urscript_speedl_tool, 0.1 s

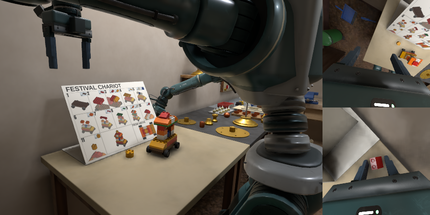R -60 330 1065, -46 87 -17, -33 0 94, 46. L -242 1 534, -1 100 0, 49 0 87, 88. Base. Camera 346, 1 21 98, 100 -3 0

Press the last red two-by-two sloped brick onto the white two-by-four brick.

speedl(in_tool([-0.002, 0.001, 0.003, 0.04, 0.00, -0.01]), a=5) # right
rq_move(240) # right
speedl(in_tool([0.000, 0.000, 0.000, 0.00, 0.00, 0.00]), a=5) # left
rq_move(50) # left
set_base([0.000, 0.000, 0.00])
